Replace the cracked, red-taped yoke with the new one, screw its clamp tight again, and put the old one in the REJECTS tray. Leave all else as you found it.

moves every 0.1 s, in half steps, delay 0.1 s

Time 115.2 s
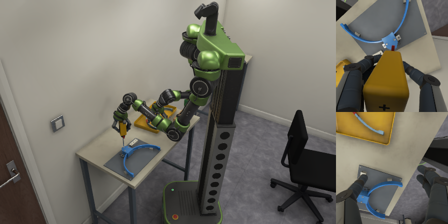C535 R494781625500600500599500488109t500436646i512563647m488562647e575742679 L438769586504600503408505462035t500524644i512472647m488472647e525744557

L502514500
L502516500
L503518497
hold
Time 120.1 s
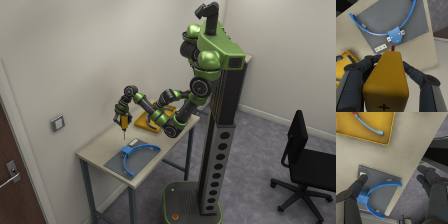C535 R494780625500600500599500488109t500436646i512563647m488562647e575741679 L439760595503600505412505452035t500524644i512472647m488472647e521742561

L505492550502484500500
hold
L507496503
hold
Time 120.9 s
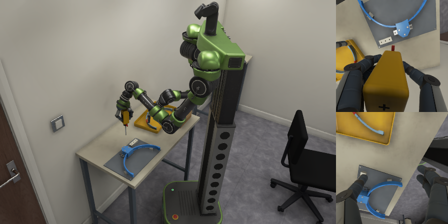C535 R494781625500600500599500488109t500436646i512563647m488562647e575742679 L440759604503600506417506444035t500524644i512472647m488472647e518739567

L502500498
hold
hold
hold
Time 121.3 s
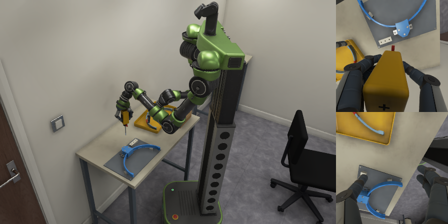C535 R494781625500600500599500488109t500436646i512563647m488562647e575742679 L439759604503600506417506444035t500524644i512472647m488472647e518739567

hold
hold
B494499500
B484498500
B472496500
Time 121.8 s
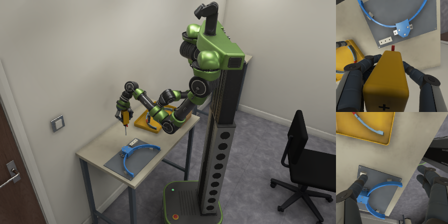C535 R494781625500600500599500488109t500436646i512563647m488562647e576742679 L440760604503600506417506444035t500524644i512472647m488472647e518739567

B462494500
B452492500
B445491500
B439491501
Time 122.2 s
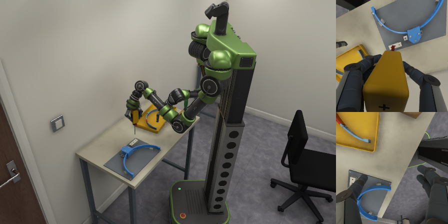C535 R512781629500600500599500488109t500436646i512563647m488562647e591741683 L458759608503600506417506444035t500524644i512472647m488472647e534739570

B435490501
L497498497 B433490500
B434490500
B437490500
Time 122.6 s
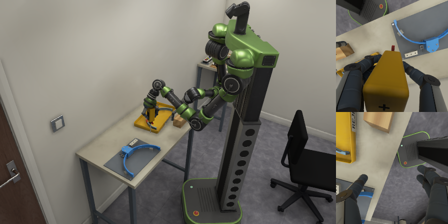C535 R540781636500600500599500489109t500436646i512563647m488562647e618741689 L485759614503600506417506444035t500524644i512472647m488472647e560739577

B441490500
B446492500
B454493501
B464495501
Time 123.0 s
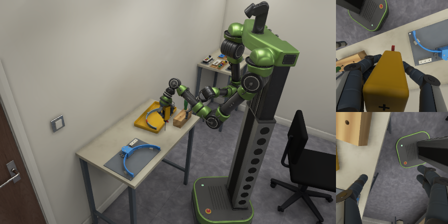C535 R564781641499600499599500489109t500436646i512563647m488562647e643742694 L510759620503600506417505444035t500524644i512472647m488472647e585739583

B475496500
B486498500
B494497500
B496490500
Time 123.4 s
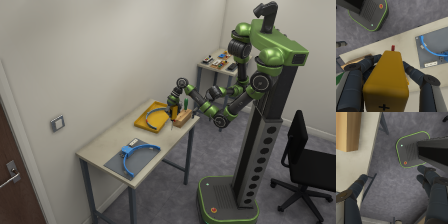C535 R574780643499600500599501489109t500436646i512563647m488562647e654742697 L520759622502600506417505444035t500524644i512472647m488472647e597739585

B491478500
B485466500
B480456500
L514492516498500500500 B477449500
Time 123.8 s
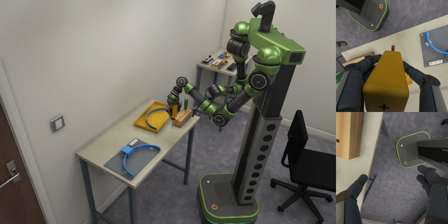C535 R576781652500600500599500489109t500436646i512563647m488562647e657742705 L521760630503600507417506444035t500524644i512472647m488472647e600739593

B475444500
B475443500
B476444500
B478449501
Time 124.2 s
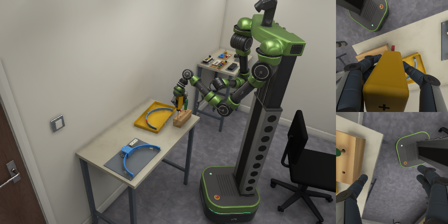C535 R586781679500600499599500489109t500436646i512563647m488562647e666741729 L532759657503600505417506444035t500524644i512472647m488472647e608739617

L501496494 B481456501
B485465500
B489476499
B494488500
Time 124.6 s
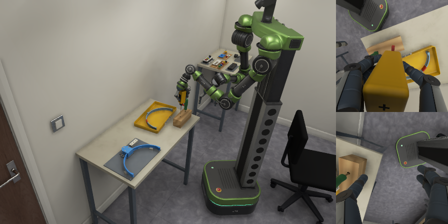C535 R592781697500600499599500489109t500436646i512563647m488562647e672742749 L538759676503600505417506444035t500524644i512472647m488472647e615739637

hold
hold
hold
hold
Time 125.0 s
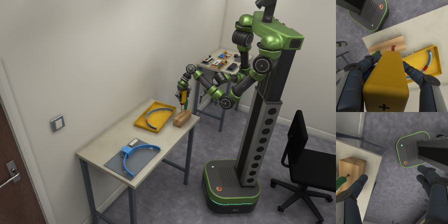C535 R592781697500600500599500489109t500436646i512563647m488562647e673742752 L538759676503600506417506444035t500524644i512472647m488472647e617739640

hold
hold
hold
hold
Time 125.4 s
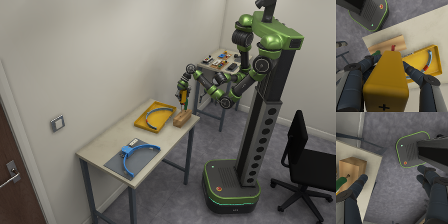C535 R593781699500600499599500489109t500436646i512563647m488562647e674741752 L538759677503600506417506444035t500524644i512472647m488472647e616739640

hold
hold
hold
hold
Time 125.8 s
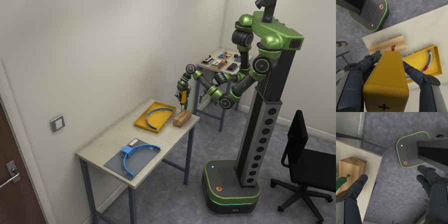C535 R592781698500600500599500489109t500436646i512563647m488562647e674742752 L538759676503600506417506444035t500524644i512472647m488472647e616739640

L502506502
L500516502
L498518500
hold
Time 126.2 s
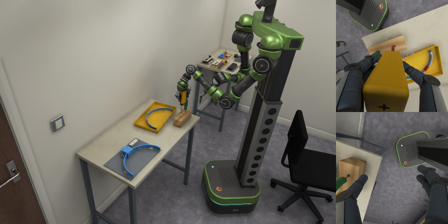C535 R593781698500600500599500489109t500436646i512563647m488562647e674742752 L538762677504600506417506444035t500524644i512472647m488472647e617739640

L500502498
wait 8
L504496499
hold
L505496497
L503496497
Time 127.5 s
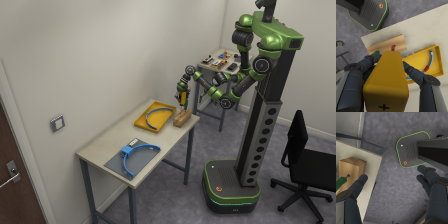C535 R592781698500600500599500489109t500436646i512563647m488562647e674742752 L538762677503600506417506444035t500524644i512472647m488472647e617739640

hold
hold
L501504496500496500500
L501514494500492498500
L501520494500488498500
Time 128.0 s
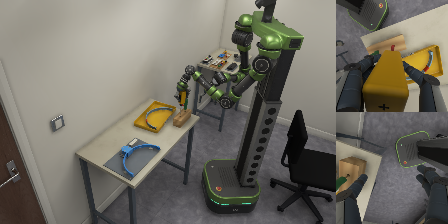C535 R593781698500600500599500489109t500436646i512563647m488562647e674742752 L538763677503600506418506443035t500524644i512472647m488472647e617739640

L501526496500484500500
L503538497500474500500
L503554497500464500500
L503564497500456500500
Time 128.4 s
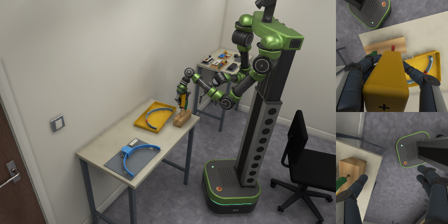C535 R592781698500600500599500489109t500436646i512563647m488562647e674742752 L537769676504600506425507434035t500524644i512472647m488472647e617740640

L505574497500456500500
L505582495500462498500
L502546498500470500500
L503522497
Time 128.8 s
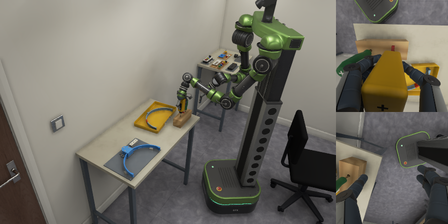C535 R592781698500600500599500489109t500436646i512563647m488562647e674742752 L537780676502600507444507418035t500524643i512472647m488472647e617740640

hold
hold
hold
L502496498500500500500
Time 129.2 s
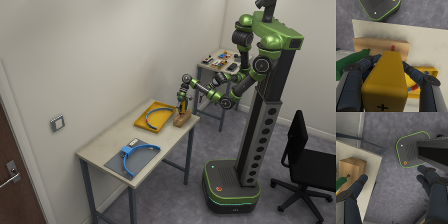C535 R593781698500600500599500489109t500436646i512563647m488562647e674742752 L538782676501600507448506415035t500524643i512472647m488472647e617739640

L502498498t500471487i500527491m500527491
Lt500490497i500510498m500510498
L502498500t500501500i500499500m500499500
Lt500502500i500498500m500498500
Lt500502500i500497500m500497500
Lt500503500i500496500m500496500
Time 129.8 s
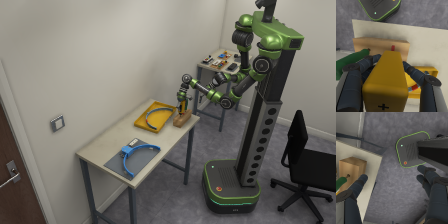C535 R593781698500600500599500489109t500436646i512563647m488562647e674742752 L538782676501600507448506415039t500526644i512470647m488470647e617739640

Lt500509501i500494500m500494500
Li500496499
Lt500507501m500497499
Lt500503501
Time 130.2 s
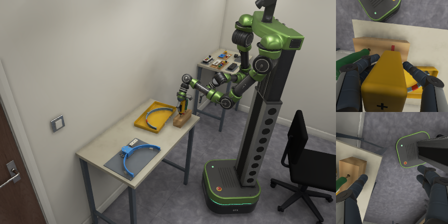C535 R593781698500600500599500489109t500436646i512563647m488562647e674742752 L538782676501600507448506415051t500533644i512465647m488465647e617739640

Lt500502501
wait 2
L520482490496502501500
L539464481492504502500
L559448471490514502500
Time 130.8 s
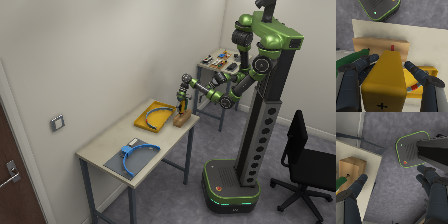C535 R592781698500600500599500489109t500436646i512563647m488562647e674742752 L538782676501600506448506415056t500537645i512464646m488464646e618740640

L570444465490522502500
L572452462492532502500
L568462463496536501500
L562470464498540500500
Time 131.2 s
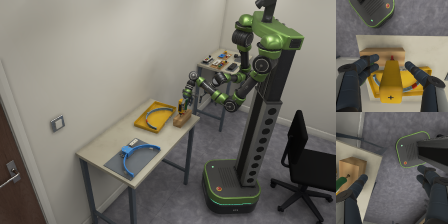C535 R593781698500600500599500489109t500436646i512563647m488562647e674742752 L549773670500600501439501421056t500537645i512464646m488464646e626744636

L558472465500538500500
L551476469500534500500
L544480474500528500500
L527488484500518500500
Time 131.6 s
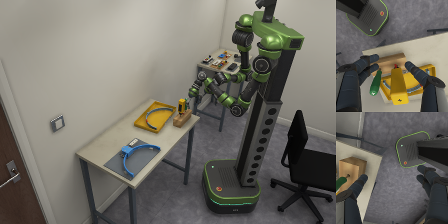C535 R593781698500600500599500489109t500436646i512563647m488562647e674742752 L558768664500600500422500437056t500537645i512464646m488463646e636747629

L515494493
hold
hold
hold
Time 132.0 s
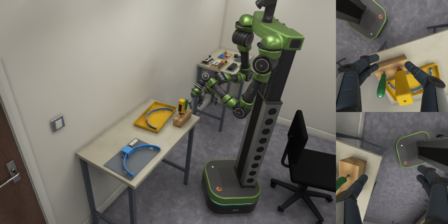C535 R593781698500600500599500489109t500436646i512563647m488562647e674742752 L562767662500600500418500443056t500537645i512464646m488464646e639748626

hold
hold
hold
hold
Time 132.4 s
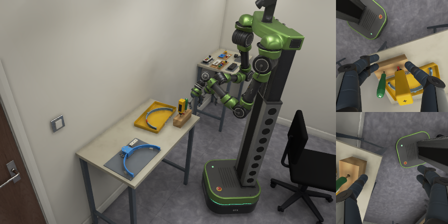C535 R593781698500600500599500489109t500436646i512563647m488562647e674742752 L562767662500600500418500443056t500537645i512464646m488464646e639748626

L502498500
hold
hold
hold
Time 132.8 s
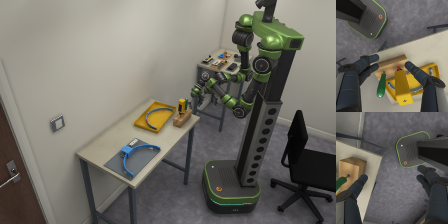C535 R593781698500600500599500489109t500436646i512563647m488562647e674742752 L562767662500600500418500443056t500537645i512464646m488464646e639748627

done
